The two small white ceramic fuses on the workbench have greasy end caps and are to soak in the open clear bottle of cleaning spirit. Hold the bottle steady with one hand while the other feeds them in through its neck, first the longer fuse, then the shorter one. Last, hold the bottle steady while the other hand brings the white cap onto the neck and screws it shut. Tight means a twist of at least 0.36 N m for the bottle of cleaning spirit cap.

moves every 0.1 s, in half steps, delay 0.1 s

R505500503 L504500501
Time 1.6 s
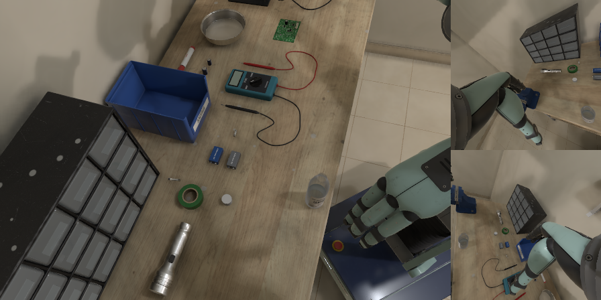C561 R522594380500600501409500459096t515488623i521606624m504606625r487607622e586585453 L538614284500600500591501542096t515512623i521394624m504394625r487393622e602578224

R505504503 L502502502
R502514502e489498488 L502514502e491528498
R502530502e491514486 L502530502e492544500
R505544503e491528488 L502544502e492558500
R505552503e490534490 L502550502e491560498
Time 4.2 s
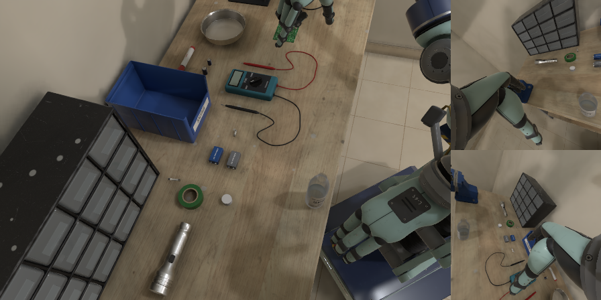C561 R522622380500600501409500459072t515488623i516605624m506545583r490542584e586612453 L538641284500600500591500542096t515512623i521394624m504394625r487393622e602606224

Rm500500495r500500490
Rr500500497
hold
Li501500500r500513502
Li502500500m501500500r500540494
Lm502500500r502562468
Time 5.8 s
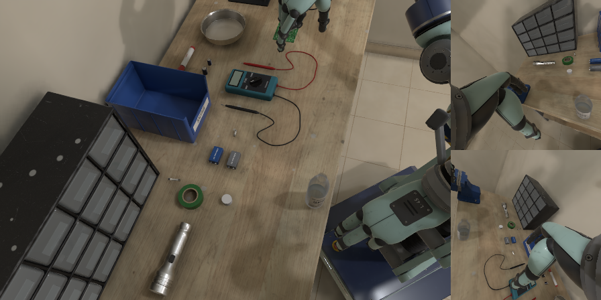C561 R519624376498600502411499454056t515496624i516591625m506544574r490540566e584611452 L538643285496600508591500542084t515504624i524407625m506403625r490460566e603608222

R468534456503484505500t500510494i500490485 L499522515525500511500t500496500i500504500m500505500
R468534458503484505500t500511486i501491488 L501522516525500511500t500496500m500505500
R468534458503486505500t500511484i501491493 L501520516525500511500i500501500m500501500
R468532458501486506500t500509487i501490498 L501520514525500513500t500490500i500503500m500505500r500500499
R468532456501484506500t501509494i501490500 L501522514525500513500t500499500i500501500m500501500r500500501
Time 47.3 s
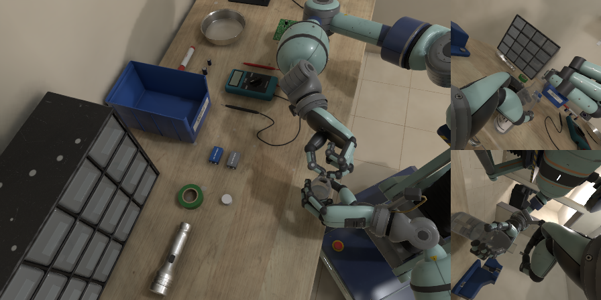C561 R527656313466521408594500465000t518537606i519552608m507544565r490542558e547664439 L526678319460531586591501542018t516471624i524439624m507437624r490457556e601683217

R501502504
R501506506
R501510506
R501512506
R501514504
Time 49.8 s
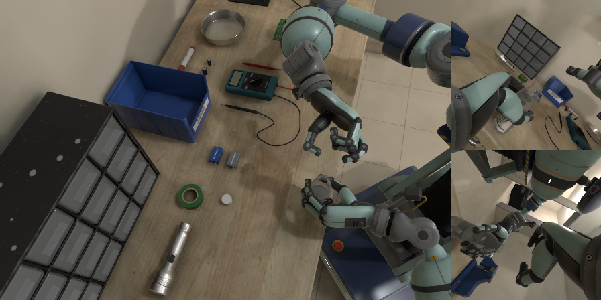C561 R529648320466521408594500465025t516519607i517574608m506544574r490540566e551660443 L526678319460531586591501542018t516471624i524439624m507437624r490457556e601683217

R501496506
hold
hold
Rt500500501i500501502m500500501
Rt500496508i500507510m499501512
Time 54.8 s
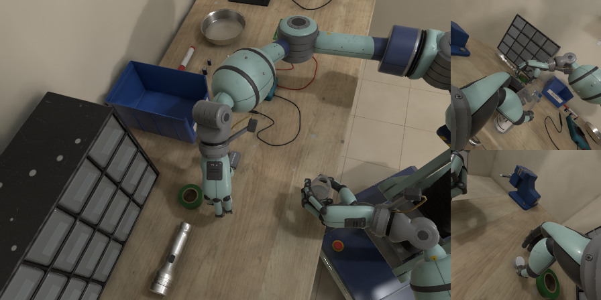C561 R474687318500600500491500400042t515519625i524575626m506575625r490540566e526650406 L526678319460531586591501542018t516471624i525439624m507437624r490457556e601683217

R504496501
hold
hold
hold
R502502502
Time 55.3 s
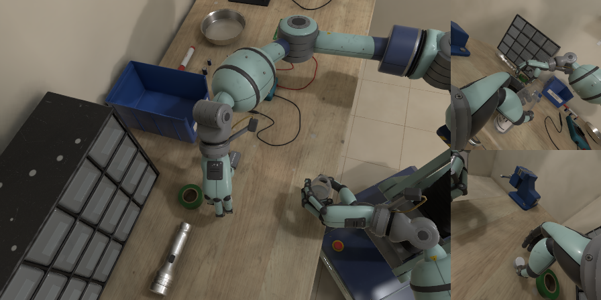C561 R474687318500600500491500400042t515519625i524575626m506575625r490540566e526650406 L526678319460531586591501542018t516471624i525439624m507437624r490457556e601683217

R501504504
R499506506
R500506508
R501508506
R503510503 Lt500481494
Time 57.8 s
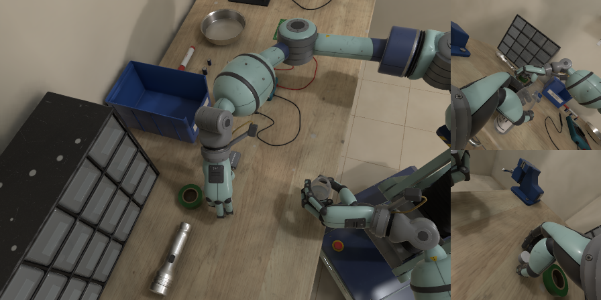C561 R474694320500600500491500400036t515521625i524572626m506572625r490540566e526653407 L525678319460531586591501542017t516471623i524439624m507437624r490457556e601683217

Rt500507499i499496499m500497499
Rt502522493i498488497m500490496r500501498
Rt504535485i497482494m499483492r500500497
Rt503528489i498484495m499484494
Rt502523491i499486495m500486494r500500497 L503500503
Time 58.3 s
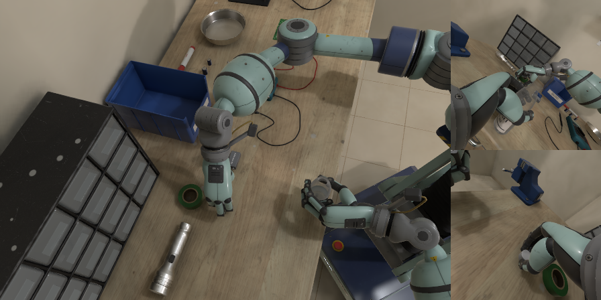C561 R474694320500600500491500400016t516532623i523563625m505564624r490540564e526653407 L525678319460531586591501542017t516471623i524439624m507437624r490457556e601683217

R502490502t502524491m500487495r500500497
R502482502t502525490i498487495
R504472501r500500497
R504470501t502524490i497488496
R504478501
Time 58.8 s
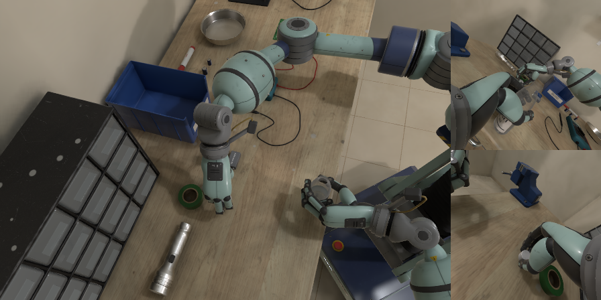C561 R474690320500600500491500400016t516532624i524562625m505563624r490540560e526652407 L525678319460531586591501542017t516471623i524439624m507437624r490457556e601683217

Rt501523491i498488496m501488495r500501498
hold
hold
R506486501r500501499 L502502502
R510466500 L502502502502500498500
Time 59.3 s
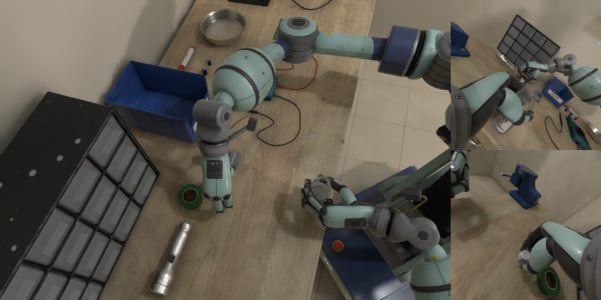C561 R474688320500600500491500400016t516532623i523562625m506564625r490541557e526651407 L525678319460531586591501542017t516471623i524439624m507437624r490457556e601683217

R516436500500494500500 L502504502
R522412499500488500500r500501499
R524400499500480500500e491458457 L500506502502500500500
R528398498500476500500e489454449 L500508502
R540406497500474500500e492464457
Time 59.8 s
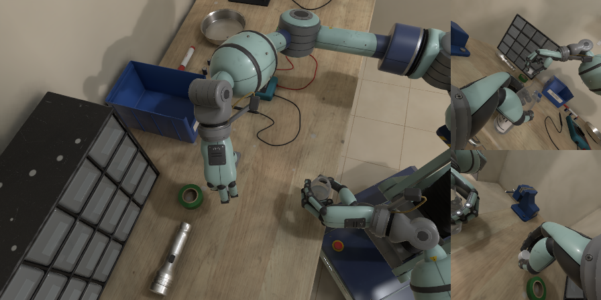C561 R478668319500600500502500400016t516532623i524562625m506564625r490543556e526644405 L525678319460531586591501542017t516471623i524439624m507437624r490457556e601683217

R556420494500472500500e494470462
R578450491502472500500e497482478
R594474491502472500500
R603492492500472498500
R604500489500472498500
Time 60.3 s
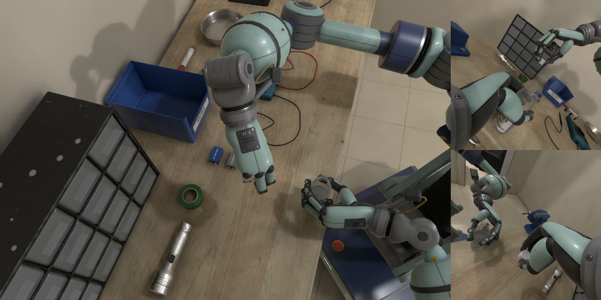C561 R497653317499600500527501404016t516532623i524562625m506564625r490543556e527637403 L526678319460531586591501542017t516471623i524439624m507437624r490457556e601684217

R604504489500472498500
R600504490500472498500e495508489
R586502491500472498500e494504483 Lt498482495
R568502493500474498500e493502477
R548500496500480498500
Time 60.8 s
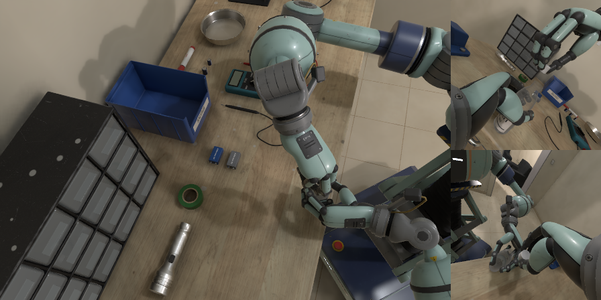C561 R522654314499600500550500414016t516532623i524562625m506564625r490543556e527638405 L526678319460531586591501542017t516471623i524439624m507437624r490457556e601683217

R528500498500488498500
R514500499
hold
hold
hold
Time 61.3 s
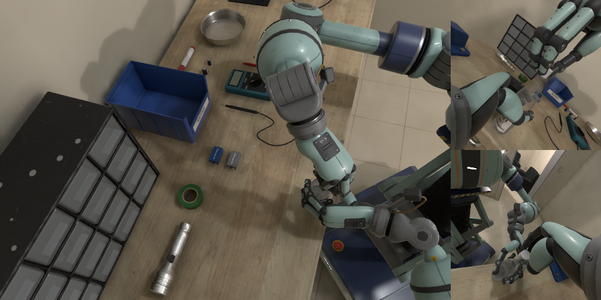C561 R527654313500600500557500418016t516532623i524562625m506564625r490543556e527638404 L526678319460531586591501542017t516471624i524439624m507437624r490457556e601684217

Rt500523491i498487495
R500500502502500500500
R500504502510500500500
R500508502516500500500
R500512502523498501500
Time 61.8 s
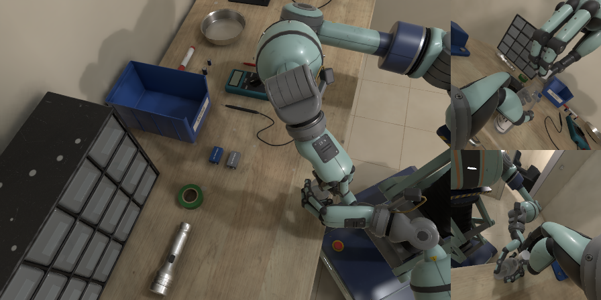C561 R527655314501600505557503418016t514532623i524562625m506564625r490543556e526638403 L526678319460531586591501542017t516471624i524439624m507437624r490457556e601684217

R499514504525500503500t502525490m499487494
R499512504523500501500
R501510504516500500500
R500510502
R500510502
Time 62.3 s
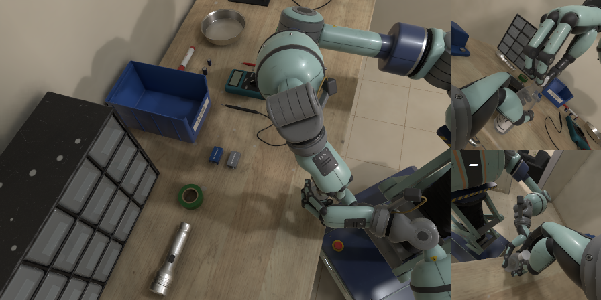C561 R526658315500597523557519420016t514532623i524562624m506564625r490543556e525635396 L525678319460531586591501542017t516471624i524439624m507437624r490457556e601684217

R501508504
R501504506
R500504508t502526489i498487495m500486494
R500504510t502527489i498486495
R501506512496500501500 L500506500
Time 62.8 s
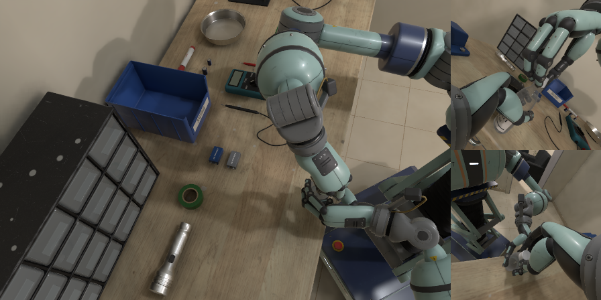C561 R527659316500597522557518420016t514532623i524561624m506564625r490543556e525636397 L526678319460531586591501542018t516471624i524439624m507437624r490457556e601684217

R500506510492500500500
R500506510485500499500
R500508508477500499500t503526490i497487495
R500508508475500499500
R499510506477500499500
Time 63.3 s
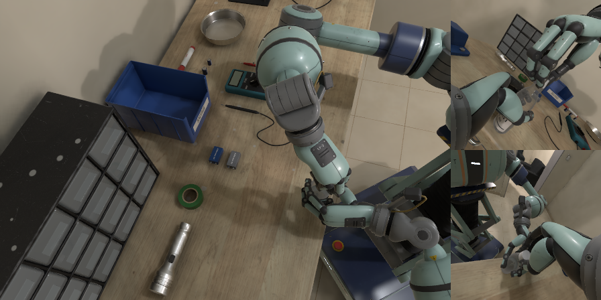C561 R527659316500600509557507418016t514532623i524561624m506564625r490543556e526639403 L526678319460531586591501542018t516471624i524439624m507437624r490457556e600684217

R500508502486498501500
hold
R500508500500500500500
hold
Re495504489
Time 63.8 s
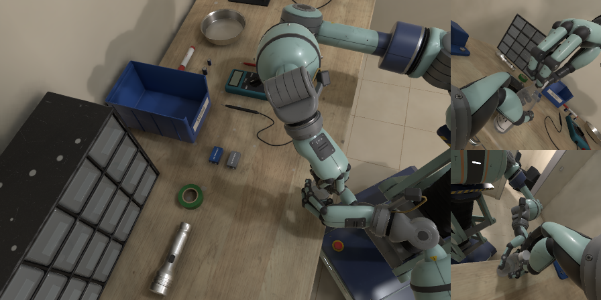C561 R527660316500600500557500418016t514531623i524561624m506564624r490543556e527642407 L526678319460531586591501542018t516471624i524439624m507437624r490457556e601684217

R500504502
R500502502
R503502503
hold
R505502503
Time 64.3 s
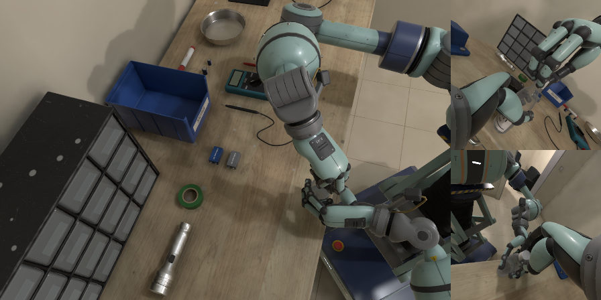C561 R527659316500600500557500418016t514532623i524561624m506564625r490543556e527642407 L526678319460531586591501542018t515471624i524439624m507437624r490457556e601684217

R505502503
R503506503
R502508502
R502508502
hold
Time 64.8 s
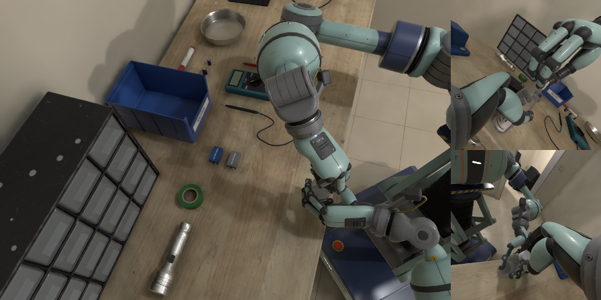C561 R527660317500600500557500418016t514531623i524561624m506564624r490543556e527642408 L526678319460531586591501542018t515471624i524439624m507437624r490457556e601684217

hold
R500504502
R500500502
R502498502
R502496502
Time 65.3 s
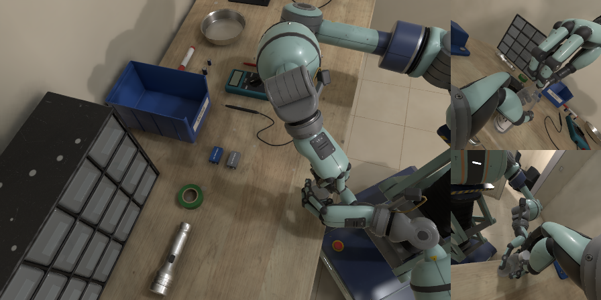C561 R527659317500600500557500418016t514531623i524561624m506564624r490543556e527642408 L526678319460531586591501542018t515471624i524439624m507437624r490457556e601684217

hold
Rt504526490
hold
hold
hold
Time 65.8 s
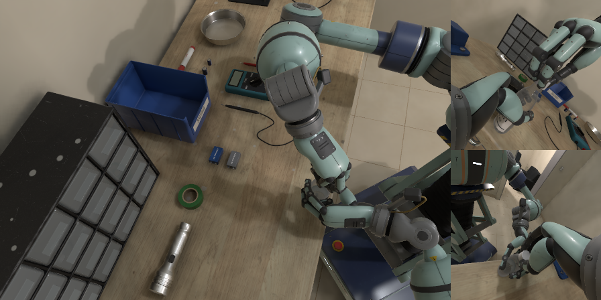C561 R527659317500600501557500418016t515531624i524561624m506563624r490543556e527642407 L526678319460531586591501542018t515471624i524439624m507437624r490457556e601684217

hold
R504500501
hold
R502504500
R502508500
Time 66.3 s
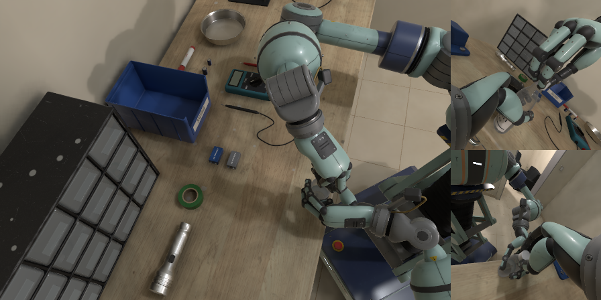C561 R527659317500600500557500418016t515531624i524561624m506563624r490543556e527642408 L526678319460531586591501542018t515471624i524439624m507437624r490457556e601684217

R502510500
R500498502 L502498500500500500500
Rm500489496 Lt500481495
L500500500
L502500502
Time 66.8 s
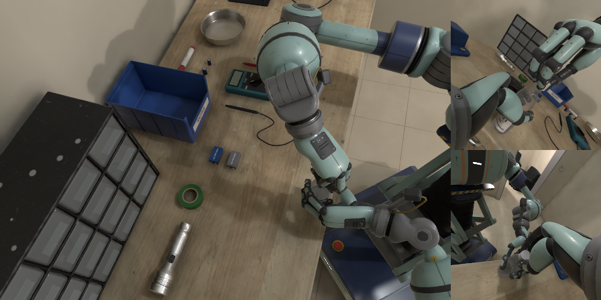C561 R527659317500600500557500418016t516531624i524561624m506563624r490543556e527642408 L525678319460531586591501542017t515471624i524439624m507437624r490457556e601683217

hold
hold
R502502500
hold
Rt501526490
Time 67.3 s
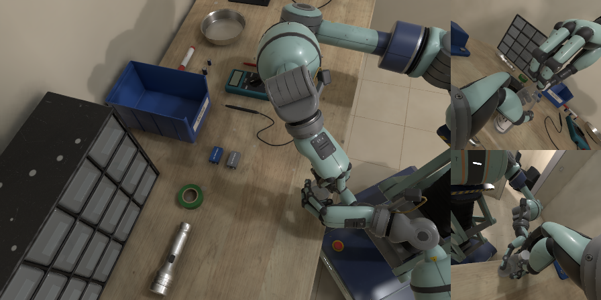C561 R527659317500600500557500418016t516531624i524561624m506563624r490543556e527642408 L526678319460531586591501542017t515471624i524439624m507437624r490457556e601684217

hold
hold
R502500502
R502496502 L500502502
R502494502 L500504502502500498500
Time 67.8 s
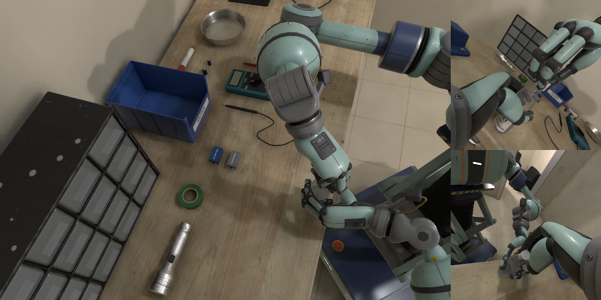C561 R527659317500600500557500418016t515531624i524561624m506563624r490543556e527642408 L526678319460531586591501542017t515471624i524439624m507437624r490457556e601684217

R502494500
hold
R502496502 L500506502500500500500
hold
R502498502
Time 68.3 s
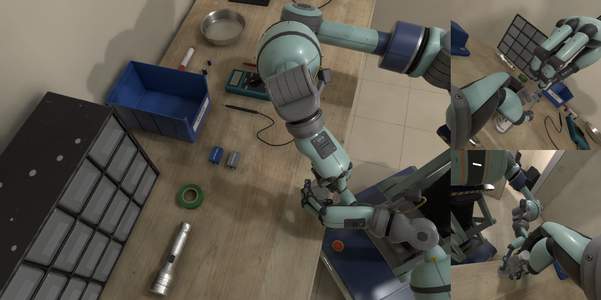C561 R527658317500600501557500418016t515531624i524561624m506563624r490543556e527642407 L525678319460531586591501542017t516471624i524439624m507437624r490457556e601683217

hold
hold
hold
R504498499502500508500
R506498499502500518500
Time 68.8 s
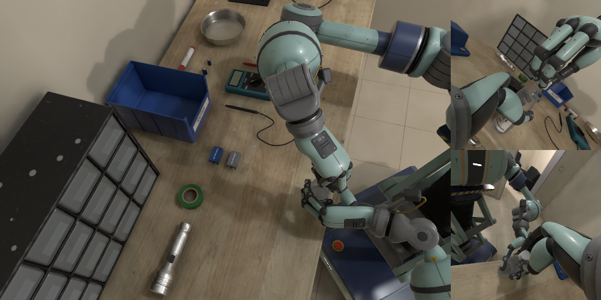C561 R527659317500600501557501418016t515531624i524561624m506563624r490543556e527641407 L525678319460531586591501542017t516471624i524439624m507437624r490457556e601683217

R509498496503500524500t502525491 L502506502
R509500496506500525500
R508498498505500521500
R506500499503500516500
R504504499
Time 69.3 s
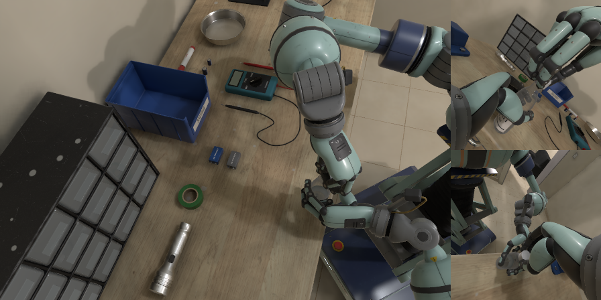C561 R528658316480598505555515418016t515531624i524561624m506563624r490543556e527638406 L526678319460531586591501542017t516471624i524439624m507437624r490457556e601684217

R502510500t502524491i498488496
R500508502
R497504503m500489495
R495502503t502523491
R490504502
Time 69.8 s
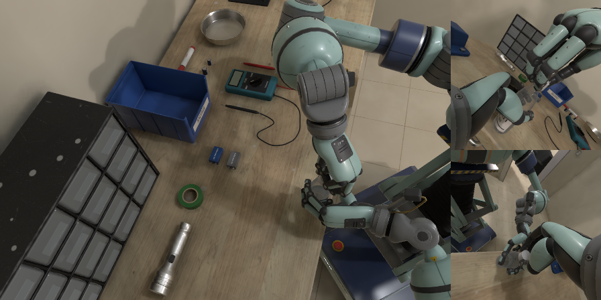C561 R528660316478597505555516418016t515531624i524561624m506564625r490543556e527638406 L526678319460531586591501542017t516471624i524439624m507437624r490457556e601684217

R490504502499500496500
R493500504498500492500
R495500503497500484500
R497502503495500477500
R498502500494500475500
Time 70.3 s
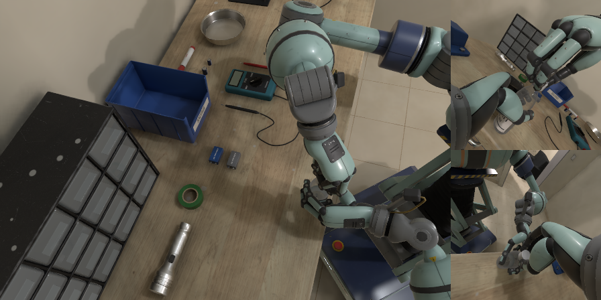C561 R526660316487599504556510418016t515532623i524562625m506564625r490543556e527640406 L525678319460531586591501542017t517470624i524438624m507437624r490457556e601683217

R500502502495500477500
R502500502497500484500
hold
Rt502523491i497487495m499487495
hold
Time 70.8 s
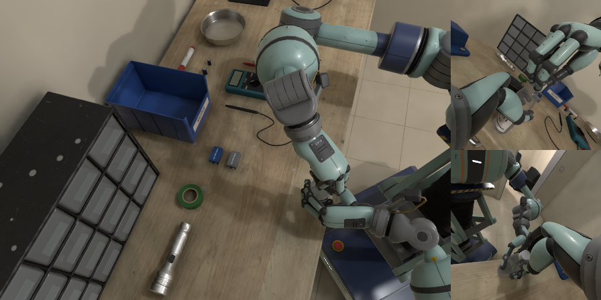C561 R527661316501600500557500418016t515532623i524562625m506564625r490543556e527643407 L525678319460531586591501542017t516470624i524438624m507437624r490457556e601684217

R502500500
R502504500
R502508502e495504489
R502508502e496504491
R502508502e495506489
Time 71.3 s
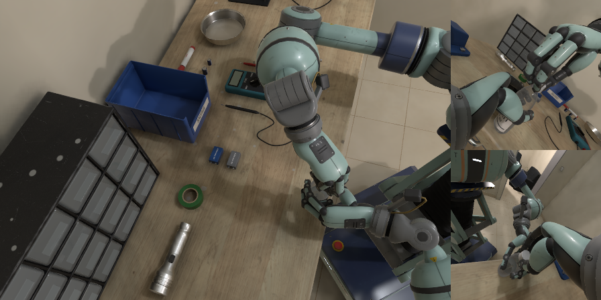C561 R527662316500600500557500418016t515531624i524561624m505563625r490543556e527643407 L525678319460531586591501542017t516470624i524438624m507437624r490457556e601684217

R502500502 L502498500500500500500
Rt503525491i498487495
R500500500
hold
L502500502
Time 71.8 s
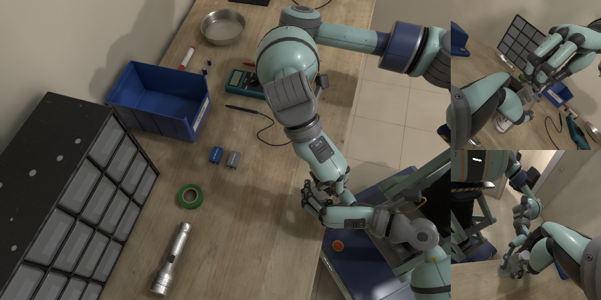C561 R527662316501600500557500418016t515532624i524561624m505563625r490543556e527643407 L525678319460531586591501542017t516470624i524438624m507437624r490457556e601683217

hold
hold
Rt502523491
R502502500
hold
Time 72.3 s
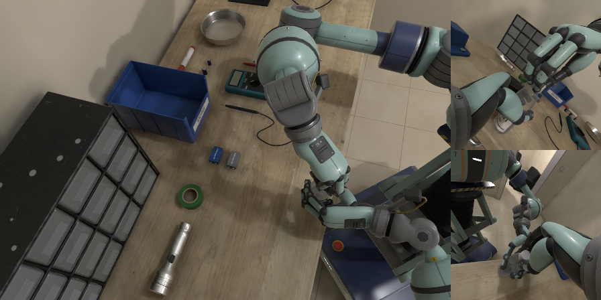C561 R527662316500600500557500418016t515531624i524561624m505563625r490543556e527643407 L525678319460531586591501542017t516470624i524438624m507437624r490457556e601683217

hold
R500502502500504500500
R500502502500522500500t503527489i497485494m500486494
R502502502500544500500t503528489 L502502502502500498500
R502504502500568502500 L503502503
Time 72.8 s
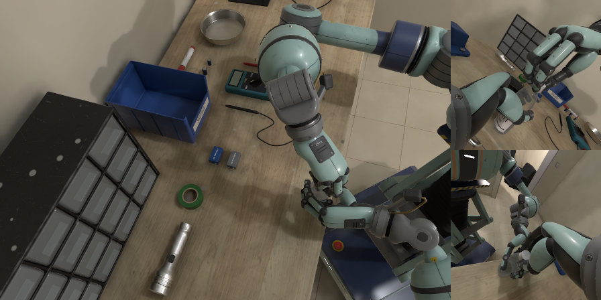C561 R527662316501600500548500412016t515532624i524561624m505563625r490543556e527643409 L525678319460531586591501542017t516470624i524438624m507437624r490457556e601683217

R502504502500588502500e519478539 L503504503
R500504502500594500500
R500504502500594500500t503527489e512470518 L503506503
R500504502500592500500
R500504502498592500500
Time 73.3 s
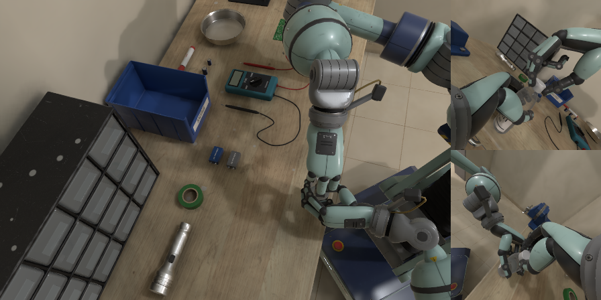C561 R527662316500600501473501404016t515532624i524561624m505563625r490543556e533636418 L525678319460531586591500542017t516470624i524438624m507437624r490457556e601683217

R500504502498582500500
R500504502500562500500
R500504502500544500500
R498504502500534500500
R498504502502532500500e492486471
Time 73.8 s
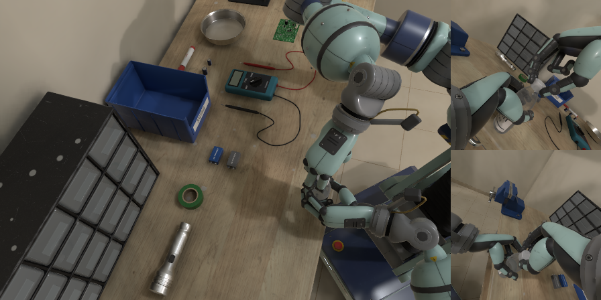C561 R527662316500600499425500434016t515532624i524561624m506563625r490543556e532629414 L525678319460531586591501541017t516470624i524438624m507437624r490457556e601683217

R500504502502534500500
R500504502500534500500
R500504502500534500500
R501504504500534502500e495482466
R501504504502536500500
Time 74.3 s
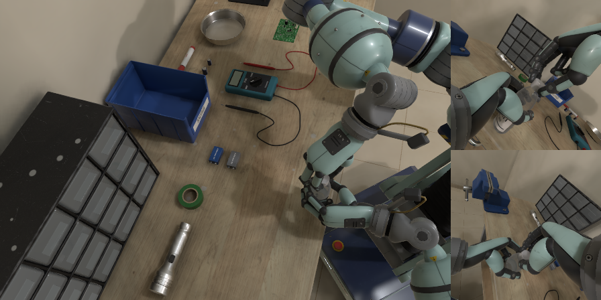C561 R527662316500600499409500459016t515531624i524561624m506563625r490543556e531624407 L525678319460531586591501542018t516470624i524438624m507437624r490457556e601683217

R501504504502536500500
R498504502500536500500
R498504502500536500500t502522492i498488495m500489495
R501504504500530500500t501509498i499495499m500496499e499488469
R501504504502522500500t500500499i500501500m500501500
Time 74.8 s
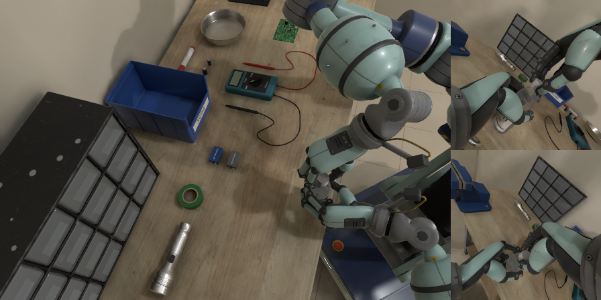C561 R527662316500600499401500489016t515531624i524561624m506563624r490543556e530619399 L525678319460531586591500541018t516471624i524438624m507437624r490457556e601683217

R501504504502518500500t500499500e500490480
R500504502500518500500i500501500m500501500
R500502502500518500500i500501500m500501500
R502502502500516500500t500499500i500503500m500503500
R502500502500492500500t500498500i499504500
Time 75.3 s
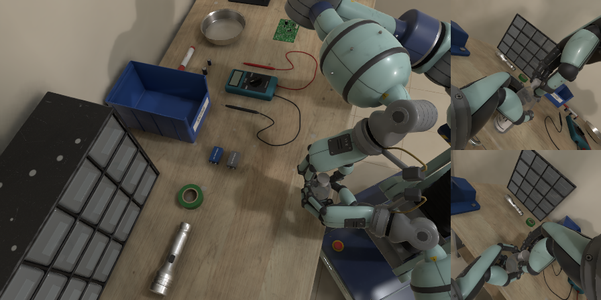C561 R527662316500600500400500505021t515528624i524564625m506564625r490543556e531615395 L526678319460531586591500542018t516470624i524439624m507437624r490457556e601683217

R502500502500462500500
R500498502500430500500i500501500m500501500
R502498502500406500500t500499500m500501500r500499503
R502498502498398500500t500499500i500500501r500498506e508558582
R500498502498402498500i500501500m501501500r500497507
